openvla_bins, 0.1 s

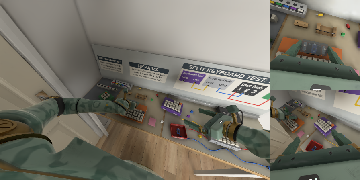R 301 133 456, -42 -12 90, 86 -37 35, 110. L -26 89 668, 24 1 97, 94 25 -24, 87. Base. Head 21 47. Camera 598, 0 -68 -73

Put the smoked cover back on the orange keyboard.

128 128 128 128 128 128 254 128 129 129 128 128 128 188 128 128 128 128 128
